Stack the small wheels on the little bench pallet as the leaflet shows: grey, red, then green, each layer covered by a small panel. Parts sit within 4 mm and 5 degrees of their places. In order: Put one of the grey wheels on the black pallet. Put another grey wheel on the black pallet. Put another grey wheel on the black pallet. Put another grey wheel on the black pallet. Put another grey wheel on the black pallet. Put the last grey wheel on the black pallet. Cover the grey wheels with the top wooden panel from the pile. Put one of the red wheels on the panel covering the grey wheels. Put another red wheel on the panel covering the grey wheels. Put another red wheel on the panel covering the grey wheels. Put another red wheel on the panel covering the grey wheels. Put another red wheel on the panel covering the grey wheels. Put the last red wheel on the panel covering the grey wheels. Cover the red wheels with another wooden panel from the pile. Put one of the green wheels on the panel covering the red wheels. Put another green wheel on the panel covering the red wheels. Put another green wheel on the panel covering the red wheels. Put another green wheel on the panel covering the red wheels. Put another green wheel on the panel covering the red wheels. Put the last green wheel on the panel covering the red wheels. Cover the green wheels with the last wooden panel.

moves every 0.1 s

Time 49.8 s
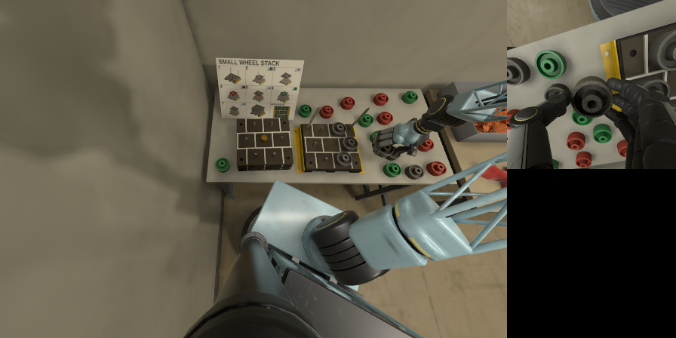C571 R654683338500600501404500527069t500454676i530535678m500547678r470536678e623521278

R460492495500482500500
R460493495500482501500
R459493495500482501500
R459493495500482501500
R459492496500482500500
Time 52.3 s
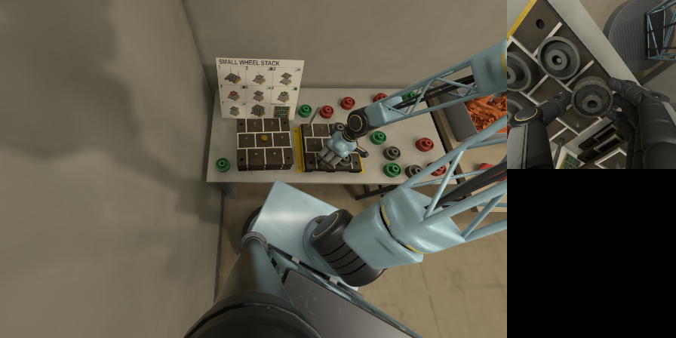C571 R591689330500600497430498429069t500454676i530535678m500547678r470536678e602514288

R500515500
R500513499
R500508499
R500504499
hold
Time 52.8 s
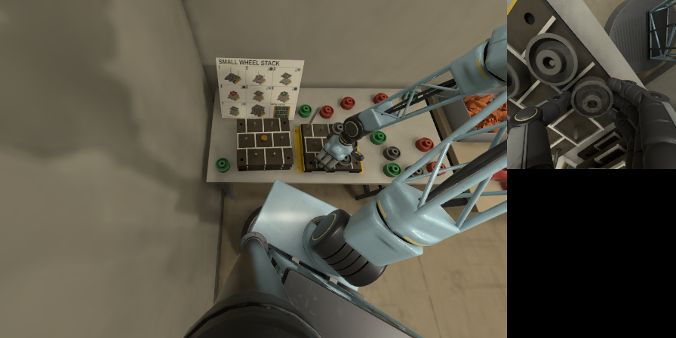C571 R591696330500600497430498429069t500454676i530535678m500547678r470536678e602518295

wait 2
R500501500t500517497i500493498m500486498r500492499
Rt500506500i500498500m500495500r500497500
R500501500t500499500i500501500m500501500r500501500
hold
Rt500499500i500501500m500501500r500501500
Ri500501500r500501500
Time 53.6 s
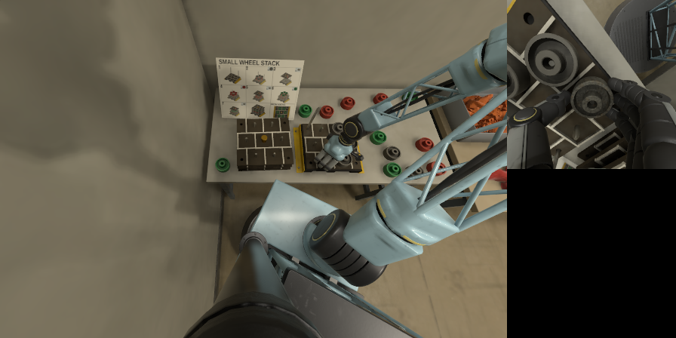C571 R591696330500600498430499429074t500452676i530536678m500549678r470538678e602518295

Rt500497500i500503500m500503500r500503500
R500498500t500493500i500510500m500507500r500510500
R501489500501500500500t500489500i500516500m500510500r500515500
R503479500503500501500t500489500i500517500m500511500r500516500e498486474
R512471501502502501500t500489500i500515500m500511500r500514500e495482467
R523469503501505500500t500493500i500510500m500507500e493483466
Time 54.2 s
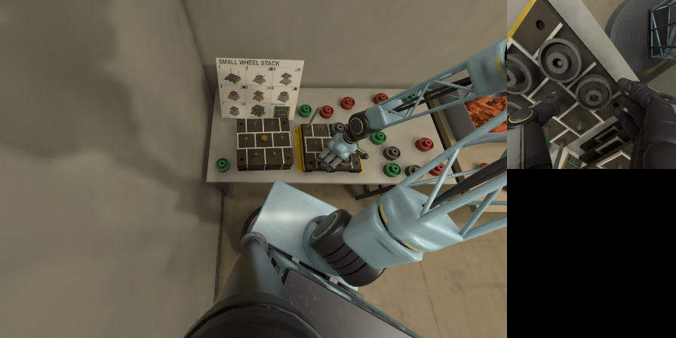C571 R593688331500600500429500429098t500440676i530555678m500561679r470556678e601513286

R536476506500508500500t500497500m500502500e503490472
R547486507500509500500e515499481
R552496508500510501500m500498500e523506490
R553501508500510500500m500497500e525509496
R552504507500510499500e525511500
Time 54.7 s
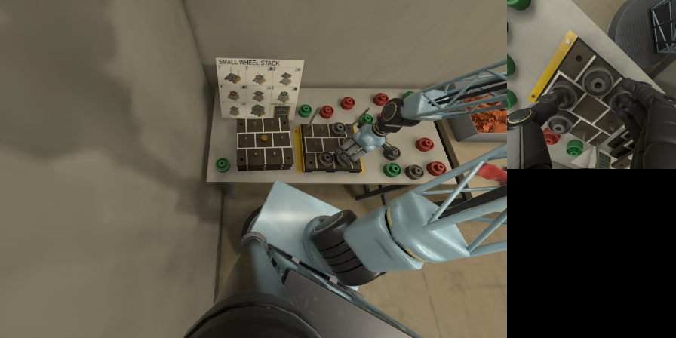C571 R617681334499600500418500442102t500438676i530560678m500563679r470560678e608513277

R552505507500510499500e524512501
R553506507500510500500e524514501
R552505507500510500500e524514501
R552505507500510499500e523514501
R552505507500510499500
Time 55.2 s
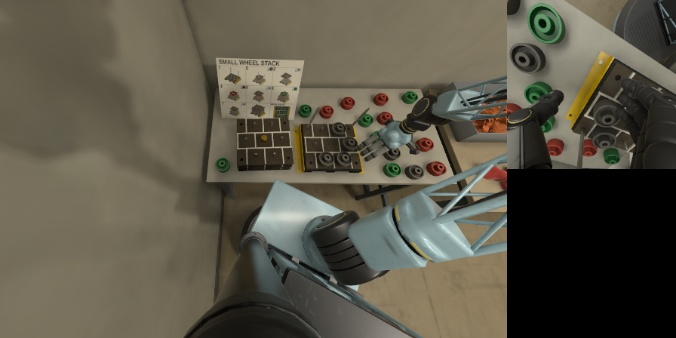C571 R645684338499600500409499459101t500437676i530560678m500561679r470560678e623520277

R551506508500510499500
R552506507500510499500
R551508507500510499500
R550510508501510499500
R546515507500510499500
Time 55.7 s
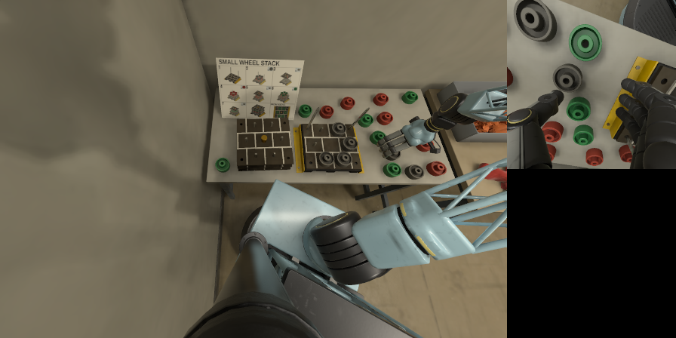C571 R673688342499600500403499477101t500437676i530560678m500561679r470560678e636531278

R540519505500509499500
R526520503500506499500
R513518501501504499500
R503510501501502499500
R500503501
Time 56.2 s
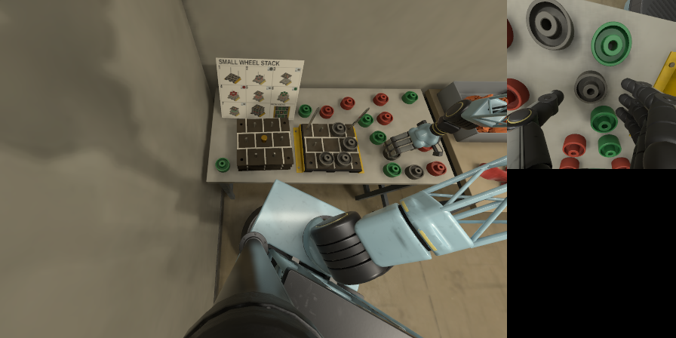C571 R686697344499600500401499487101t500437676i530560678m500561679r470560678e644541281

R499500500500500499500
hold
R500502500t500501500i500498500r500498500
R501514500t500505500i500495500m500496500r500495500
R502525500t500508500i500491500m500492500r500492500
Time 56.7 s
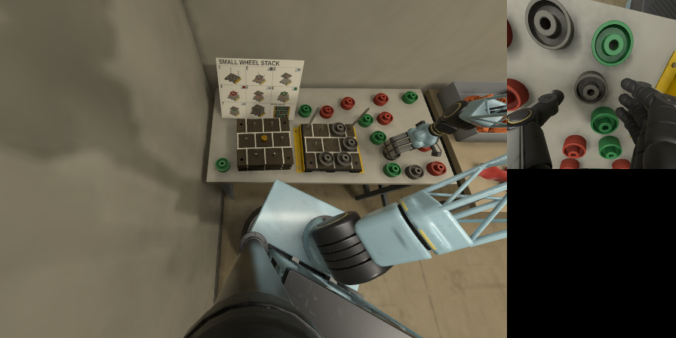C571 R686699344500600500401500487099t500438676i530559678m500561679r470558678e645542283

R501526500t500511500i500489500m500490500r500490500
R500518499t500509500i500488500m500489500r500489500
R499510499500500499500t500507500i500489500m500489500r500488500
R499505500t500506500i500489500m500488500r500488500
Rt500508500i500488500m500488500r500488500
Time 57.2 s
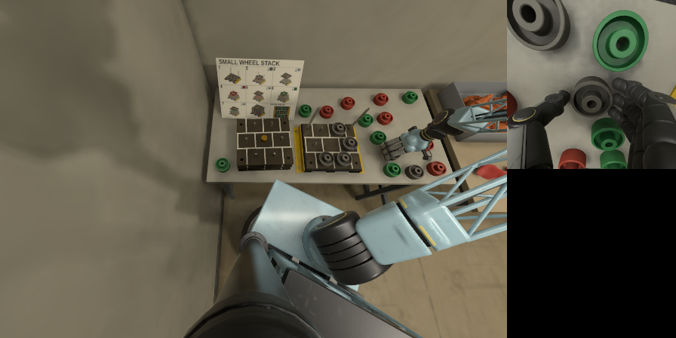C571 R686708344500600500401500487073t500450676i530542678m500546679r470542678e648547286

Rt500510500i500488500m500501500r500488500
Rt500504499i500500499m500498499r500500499
Rt500512498i500499499m500492498r500498499
Rt500520496i500495498m500485498r500493498
Rt500522496i500492499m500485498r500491498
Rt500523495i500490498m500482497r500488498
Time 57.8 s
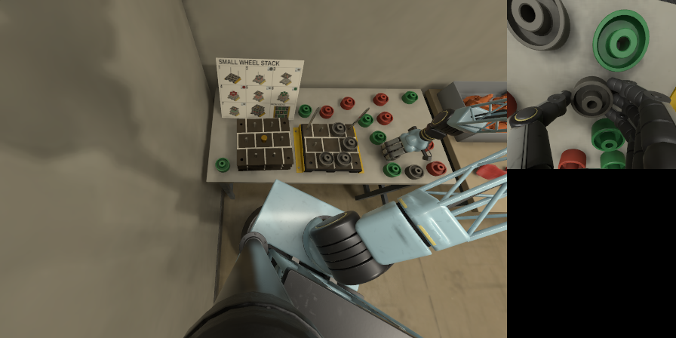C571 R686708344500600500401500487069t500454676i530534677m500546678r470536678e648547286

R500498500t500523495m500481497
R500488500
R499476500
R493463499500497500500
R486454499500494500500
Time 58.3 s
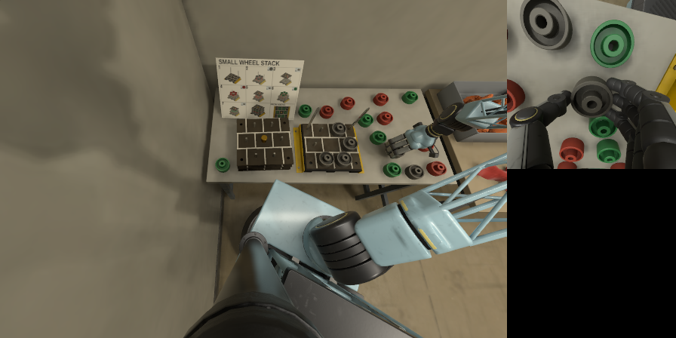C571 R684697344500600500401500485068t500454676i530534677m500546678r470536678e644542283

R475455499500491500500
R463462498500489500500
R454473496500488500500
R449482496500488501500
R446489496500489501500
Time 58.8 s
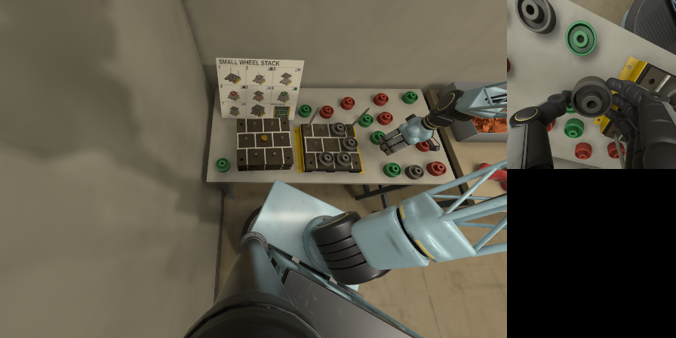C571 R661682342501600501406501465068t500454676i530534677m500546678r470536678e630526276

R446492496500489501500e474482501
R445493498500488501500e474484503
R445493501499488501500e477487503
R447493506499488501500
R448493511500489500500
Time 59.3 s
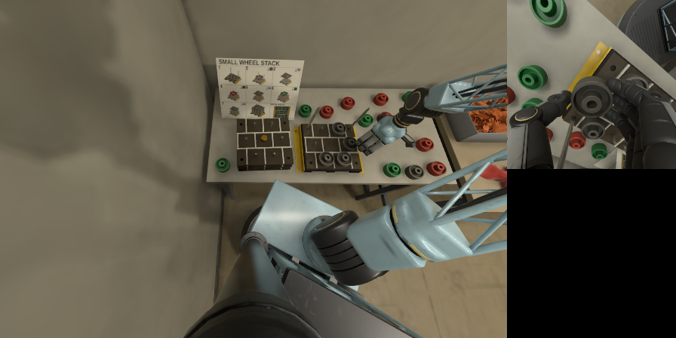C571 R632680343501600500417501445068t500454676i530534677m500546678r470536678e617517278

R449493518500489500500
R451494523500488501500
R455494529500488501500
R457494532500489501500
R458495535500488501500
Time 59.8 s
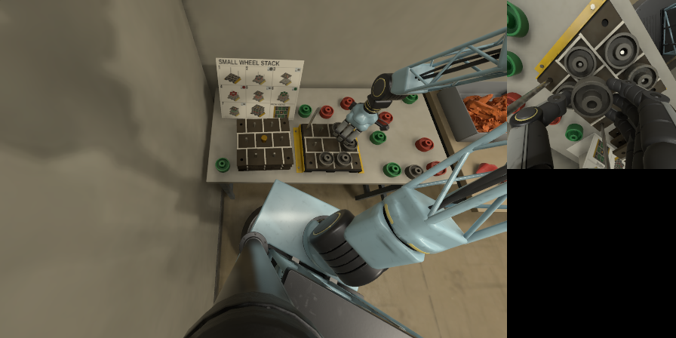C571 R607677357500600500430500428068t500454676i530534677m500546678r470536678e608516286

R461498536500488501500
R464504535500489500500
R468509531500490500500
R477514520501492501500
R489514510501495501500
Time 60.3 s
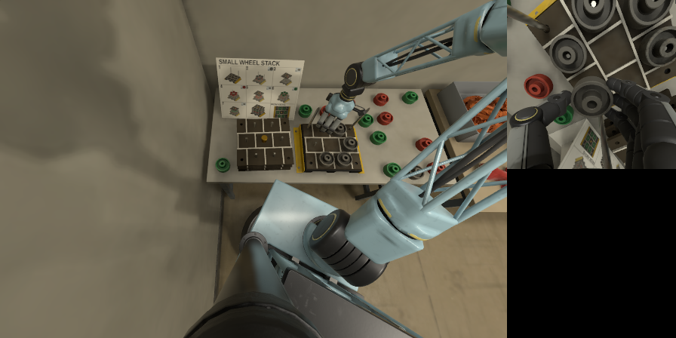C571 R591683372500600500445500417068t500454676i530534677m500546678r470536678e606523301

R497508503
hold
hold
hold
hold
hold
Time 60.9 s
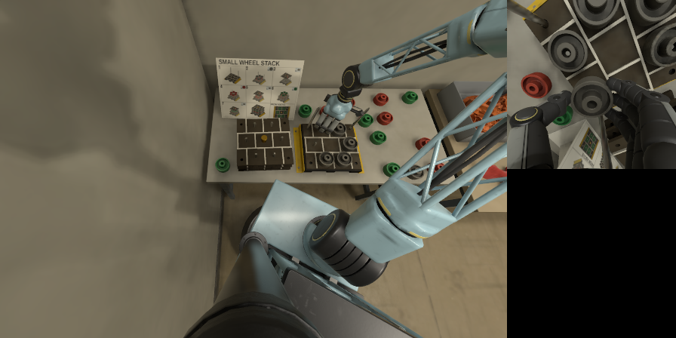C571 R590684373500600500445500416068t500454676i530534677m500546678r470536678e606525303

R501504499
R501510499
R500515500
R500515500
R500515499
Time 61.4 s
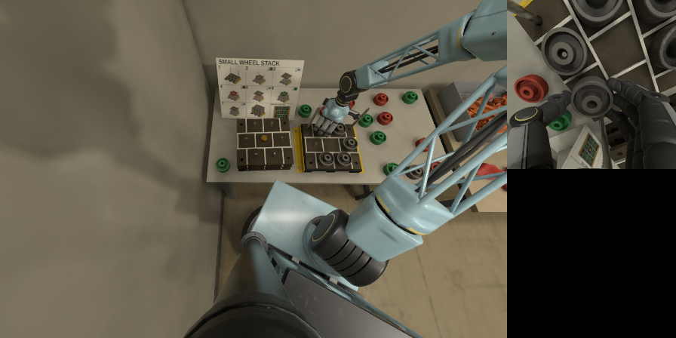C571 R591691373500600500445500416068t500454676i530534677m500546678r470536678e607528307

R500512500
R500508499
R501504500
hold
hold
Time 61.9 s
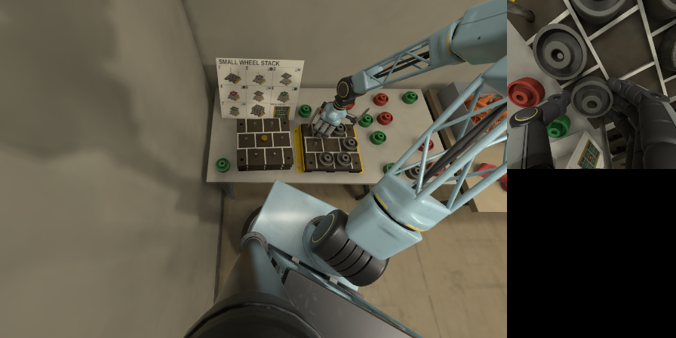C571 R591695373500600500445500416068t500454676i530534677m500546678r470536678e608531310

hold
R499500499t500518497i500494499m500486498r500492498
R499501499t500506500i500498500m500495500r500497500
Rt500499500i500501500m500501500r500501500
hold
Ri500501500m500501500r500501500
Rt500500499i500501500m500501500r500501500
Rt500498500i500503500m500503500r500503500
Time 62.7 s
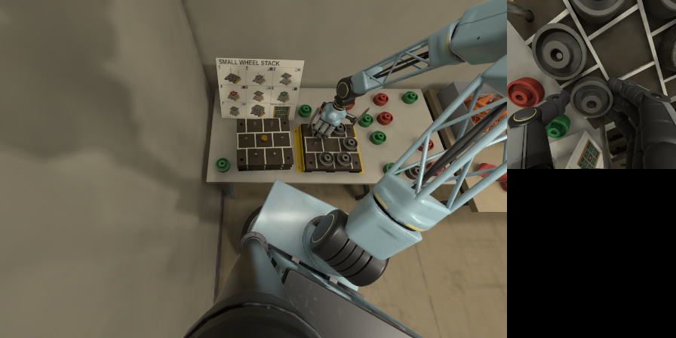C571 R591696373500600500445500416073t500451676i530535677m500548678r470537678e607531311

R500499500t500494500i500511500m500506500r500510500
R500490500t500489500i500518500m500509500r500516500
R500478500t500488500i500518501m500511500r500516500
R501465500500504500500t500489500i500516501m500512500r500514500
R501458500500509500500i500510500r500510500
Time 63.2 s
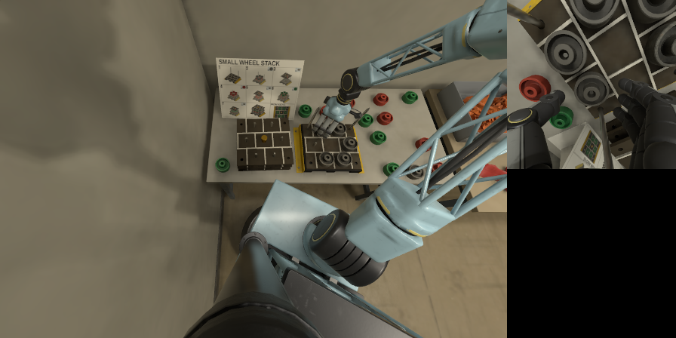C571 R591684373500600501442500419100t500438676i530557678m500561679r470557678e607526305

R500452501500514500500t500497500m500504500
R501450500499517500500m500500499e480474470
R505449498499518500500m500498500r500501500
R511451496499518500500m500497500
R523460491500518500500
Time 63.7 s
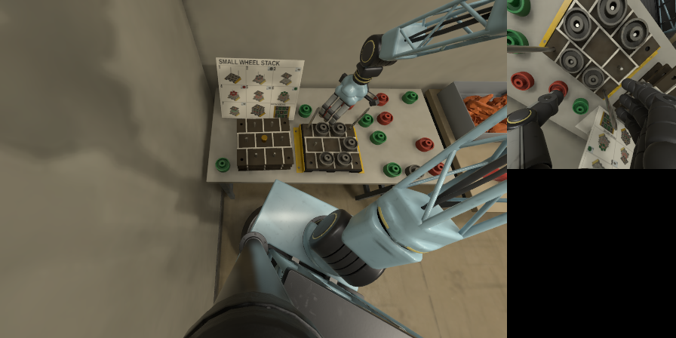C571 R594658372501600501419501441101t500437676i530561678m500562678r470561678e597512288

R533472485500518501500
R541489481499518501500
R545504479499518500500
R546514479499518500500
R544517479499518500500
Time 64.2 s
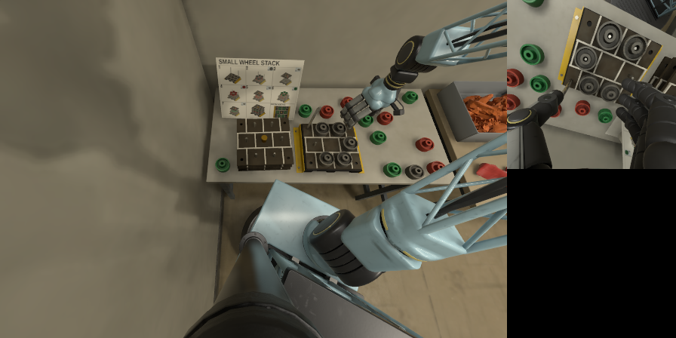C571 R616657361500600500404500472100t500437676i530561678m500561678r470561678e599509278

R544518479500518500500
R544519479500518499500
R543518479500518499500
R543519480500518499500
R543519480500517499500
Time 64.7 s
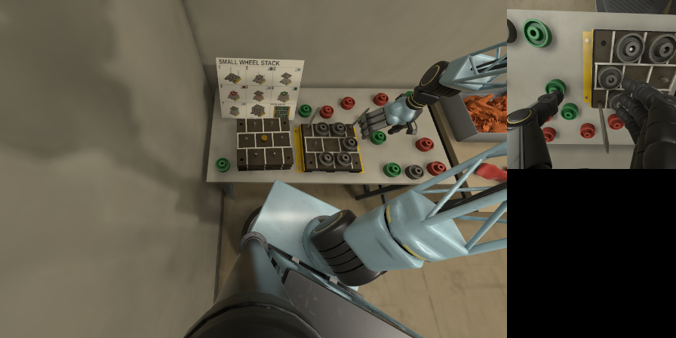C571 R640667350500600500400500506100t500437676i530561678m500561678r470561678e608513278

R543518479499517500500
R543518479500518500500
R544519479500518499500
R543519479500518499500
R542518479500518499500
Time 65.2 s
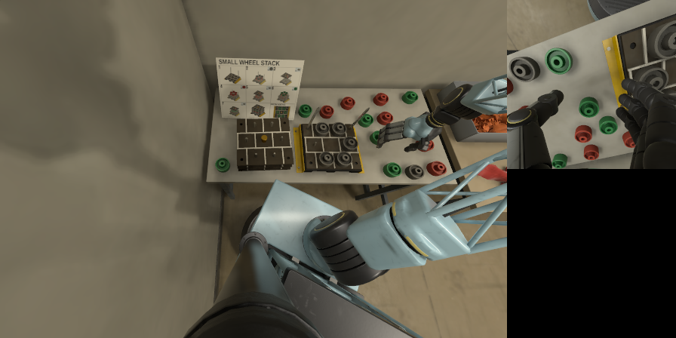C571 R664677339500600500408500539100t500437676i530561678m500561678r470561678e620519279

R543518480500518499500
R543519479500517499500
R544519479500517499500
R543518479500518500500
R543518479500518500500
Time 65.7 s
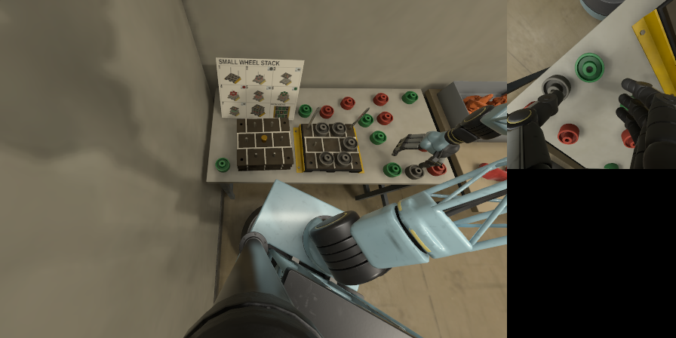C571 R687687328499600500426499567100t500437676i530561678m500561678r470561678e633528278

R542519480500518499500
R541518480499517499500
R538516482500515499500
R530513486500512499500
R520509489500508499500
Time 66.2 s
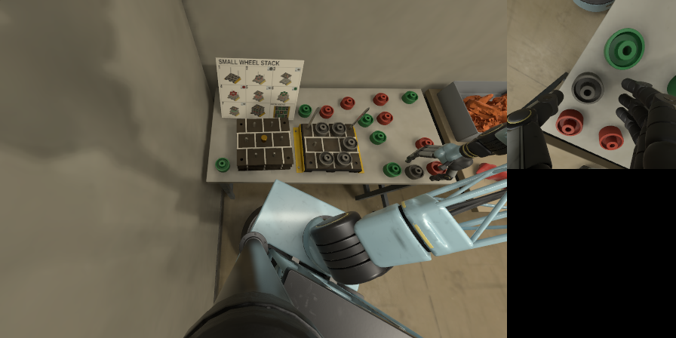C571 R706696319500600500447500585100t500437676i530561678m500561678r470561678e644539278

R509504495500504499500
R502501499
hold
hold
R499513500500500500500t500501500i500498500m500499500r500499500
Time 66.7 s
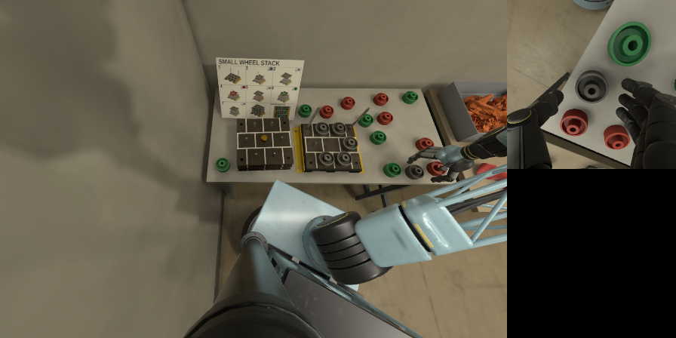C571 R708697318500600500449500586100t500437676i530561678m500561678r470561678e645540278

R498526500t500505500i500494500m500495500r500495500
R499527500t500508500i500491500m500492500r500492500
R500517500t500511500i500489500m500490500r500490500
R499509499t500509500i500489500m500489500r500489500
R500505500t500507500i500489500m500488500r500488500
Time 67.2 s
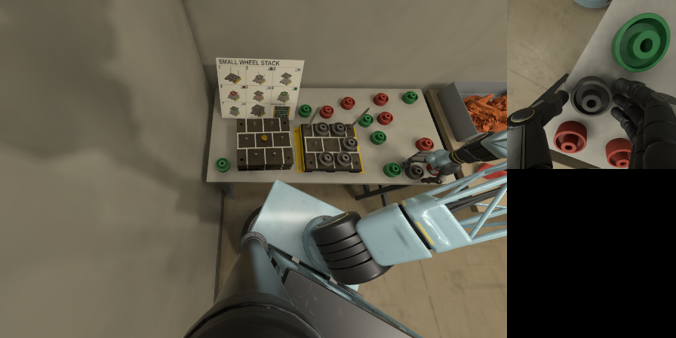C571 R708707318500600500449500586078t500447676i530547678m500549678r470549678e650546280

R500502500t500506500i500488500m500488500r500488500
Rt500508500i500488500m500494500r500488500e499500503
Rt500510500i500488500m500501500r500488500
Rt500504499i500500499m500497499r500499499
Rt500511498i500499499m500491498r500498499
Rt500519496i500495498m500485498r500494498
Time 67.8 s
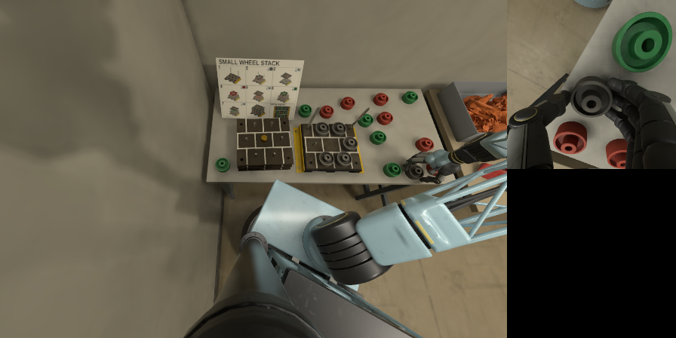C571 R708708318500600500449500586070t500453676i530536677m500546678r470537678e650547281

Rt500522496i500493499m500484498r500491498
R500498500t500523496i500491499m500481498r500489498
R500489500t500523495m500481497
R498477501m500480497
R489465503500497500500i500492498
R478460506500494500500
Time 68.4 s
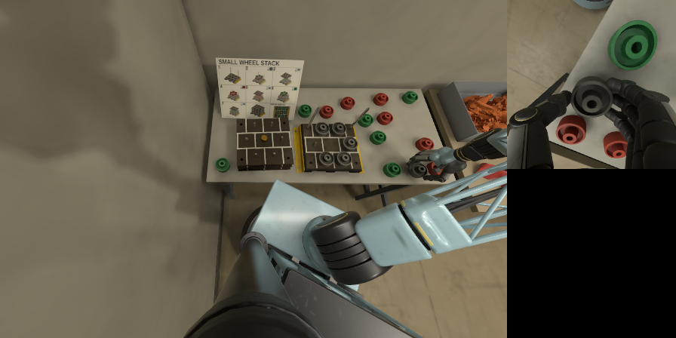C571 R705700318500600500448500585068t500454676i530534678m500546678r470536678e645541279

R467464509500491500500
R457473512500489500500
R452482514500489500500
R450487514500489501500
R448490514500488501500
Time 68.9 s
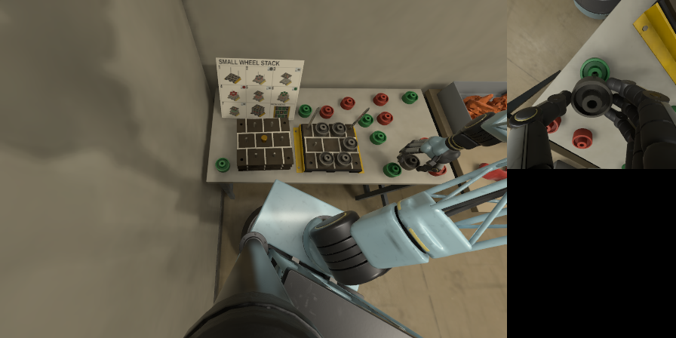C571 R683687324501600500433500574068t500454676i530534677m500546678r470535678e631527278

R448491514500488501500
R448492514500488500500
R449492514500489500500
R448492513499489501500
R449491514500488501500
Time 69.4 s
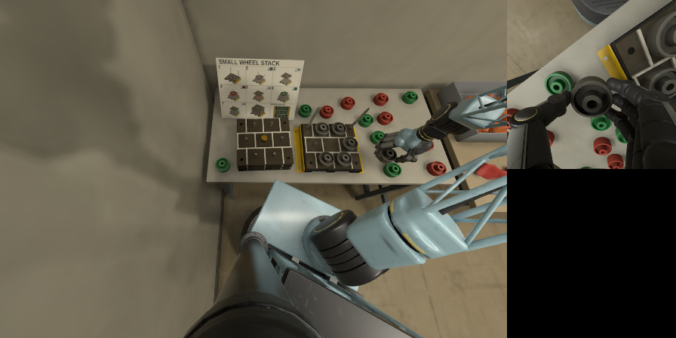C571 R655684332501600500418501557068t500454676i530534677m500546678r470535678e617519281

R449492514500488501500
R449492513500489501500
R448492514500489501500e474490507
R448492514500489500500e474492507
R448492514500488500500e476493505
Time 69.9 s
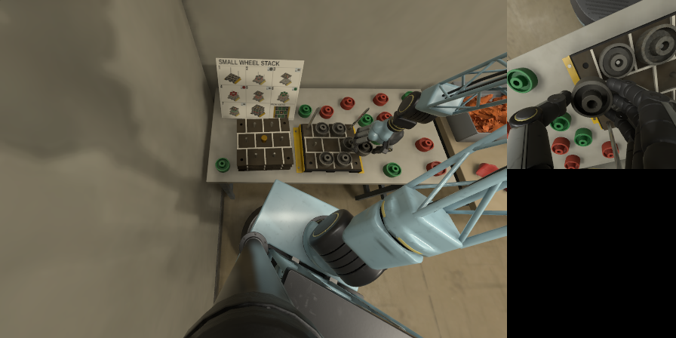C571 R627681339501600500407501538068t500454676i530534677m500546678r470535678e603513284

R449492514500488501500e478494505
R449492514500489501500e478494505
R449492514500489501500
R448493513500488501500
R449496513500488501500
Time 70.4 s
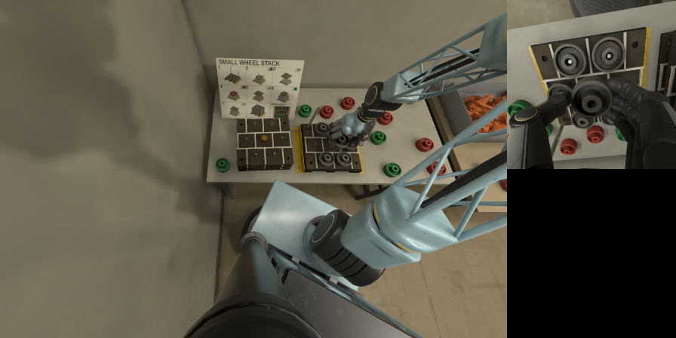C571 R599678347500600500401501517068t500454676i530534677m500546678r470535678e591510288

R451502513500489501500
R457508511500490500500
R471513507501492500500
R485514503501495501500
R496508501500498501500
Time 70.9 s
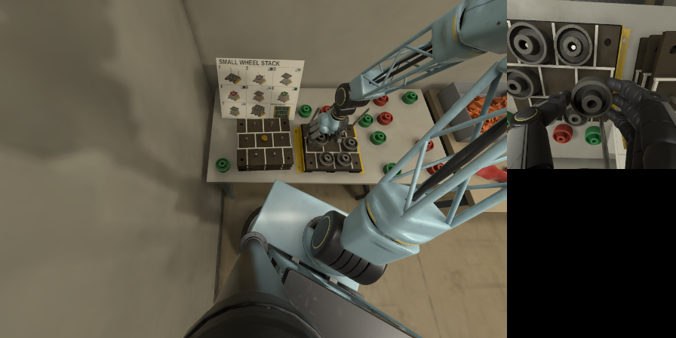C571 R580683351501600500400501500068t500454676i530534677m500546678r470535678e585513296

hold
hold
R500498499
R500499499
R499504499
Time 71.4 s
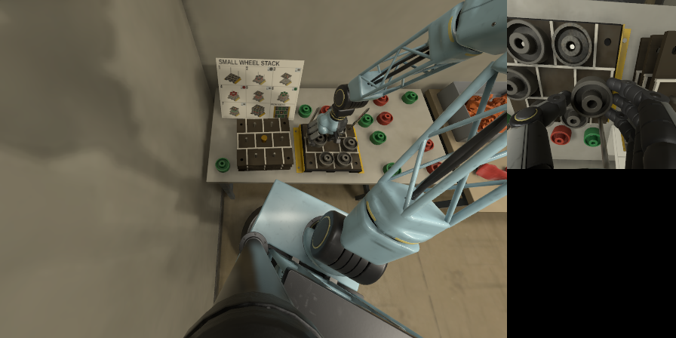C571 R580684352500600500400500500068t500454676i530534677m500546678r470535678e585514297

R497510499500500501500
R498514499
R499515499
R499515499
R500513500
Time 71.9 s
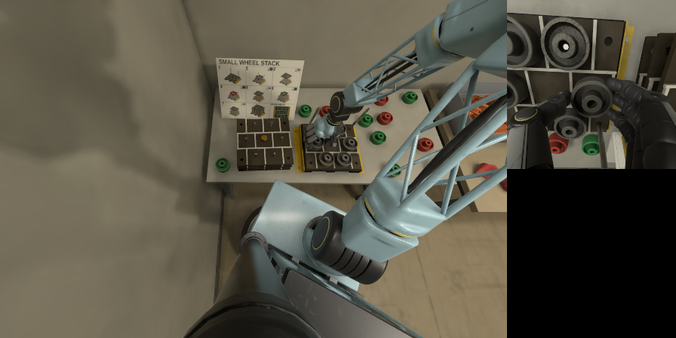C571 R579692351499600500400499500068t500454676i530534677m500546678r470535678e586518305

R500508500
R500503499
R500500499
hold
hold
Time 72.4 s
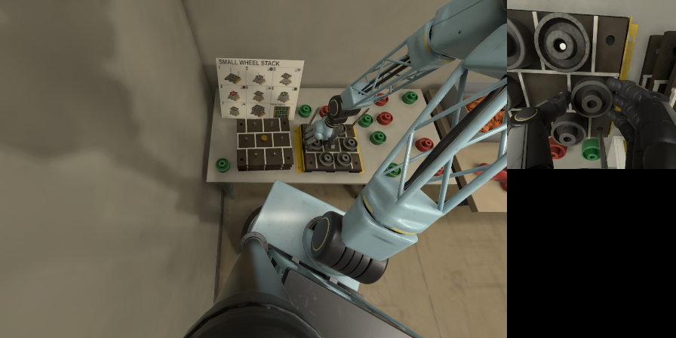C571 R579695351499600500400499500068t500454676i530534677m500546678r470535678e586520307

hold
R500501500t500512498i500496499m500490499r500495499
Rt500499500i500499500m500499500r500499500
Ri500501500m500501500r500501500
hold
Rt500499500i500501500m500501500r500501500
Ri500502500m500501500r500501500
Rt500495500i500506500m500505500r500506500
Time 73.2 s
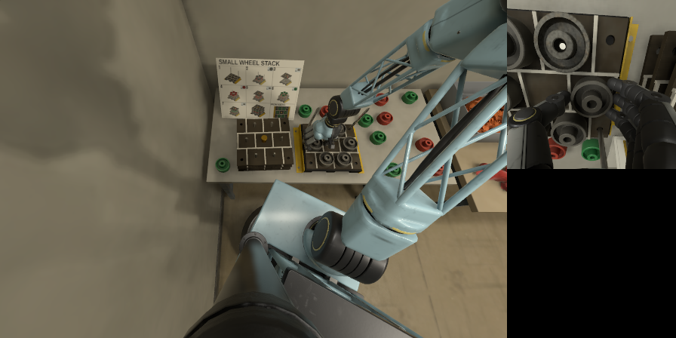C571 R579696351499600500400499500074t500451676i530536678m500548679r470538678e586520308

R500499500t500491500i500515500m500508500r500514500
R500489499t500490500i500518500m500509500r500517500
R498478500t500494500i500513500m500505499r500511500
R489469500500500499500t500499500m500501499
R478465502m500499500
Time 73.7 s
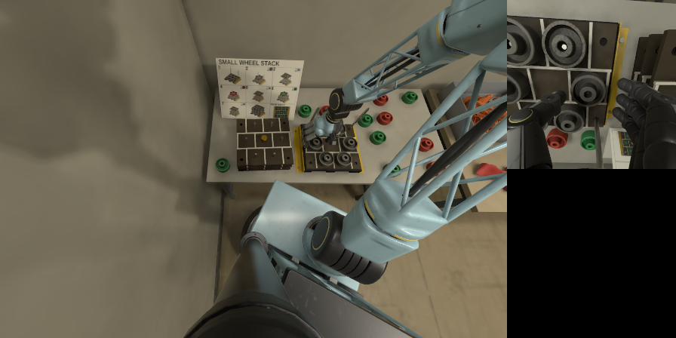C571 R576685352500600500400500500090t500443676i530553678m500556678r470553678e584515301

R465469503500499500500m500498500
R455477503m500498500
R449485504t500501500
R447491505500499500500
R447494504
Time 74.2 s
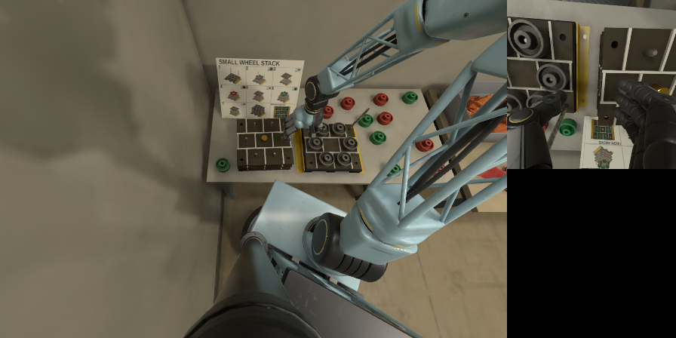C571 R551676353501600501400501498087t500444676i530554678m500554678r470553678e571509294

R447495504499499501500
R446495504499499501500
R447496504500499501500
R449498503
R453501504500499501500
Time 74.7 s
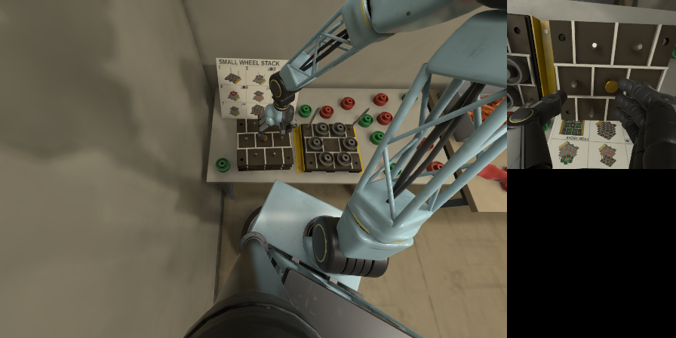C571 R522674355500600500400500497087t500444676i530554678m500554678r470553678e559511298

R465505503
R478507501
R490504500
hold
hold
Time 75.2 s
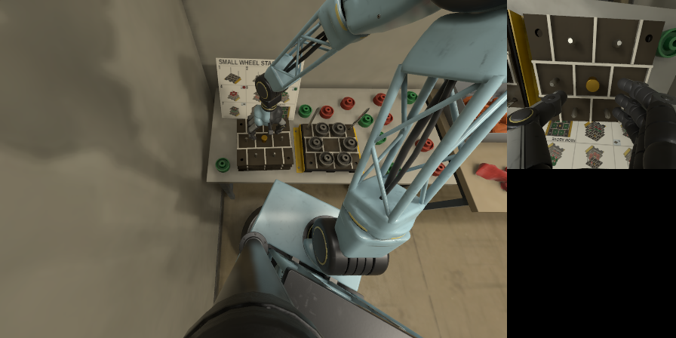C571 R514676356500600500400500496087t500444676i530554678m500554678r470553678e554513302

hold
R502513502500499500500t500504500i500496500m500496500r500496500
R503525503t500507500i500492500m500493500r500493500
R502525503t500510500i500489500m500490500r500490500
R501517501t500511500i500489500m500489500r500489500
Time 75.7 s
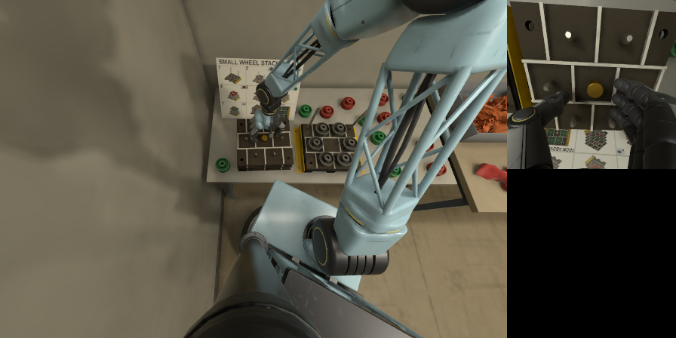C571 R514684357500600500400500496072t500451676i530545678m500546678r470546678e552517308

R500510499t500512500i500489500m500488500r500488500
R500507500t500502500i500499500m500499500r500499500
R500503500t500509499i500495500m500496500r500495500
Rt500502500i500498500r500498500
Rt500505500i500496500m500495500r500496500
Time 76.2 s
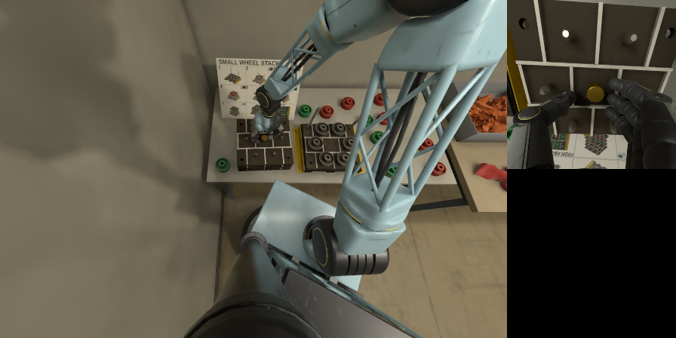C571 R514687357500600500400500496055t500460676i530537678m500538678r470537678e551519311

Rt500508499i500496500m500495500r500495500
Rt500510500i500492500m500492500r500494498
Rt500513500i500491499m500490499r500495499
Rt500518496i500487497m500487497
Rt500519495i500487496m500487496
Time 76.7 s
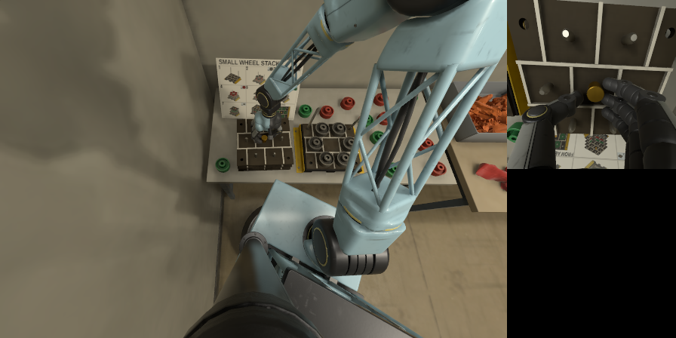C571 R514687357500600500400500496025t500477674i530525676m500525676r470531677e551519311

Rt500518495i500488496m500488496
Rt500516495i500488496m500488496
Rt500515496i500488496m500488496
Rt500515496
hold
Rt500516495
Rt500515494
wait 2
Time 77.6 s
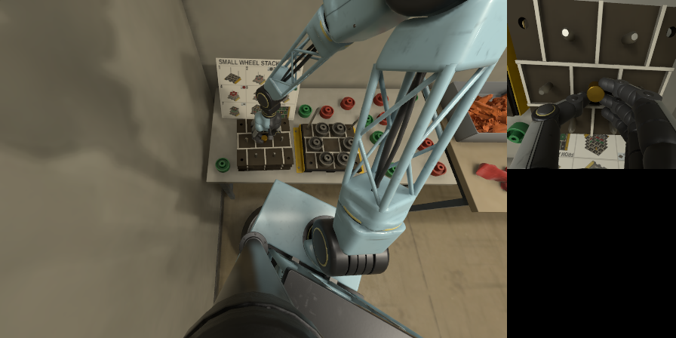C571 R514687357500600500400500496013t500487674i530520675m500523676r470531677e551519311

hold
R500487499
R500475500
R500461500500501500500
R501451500
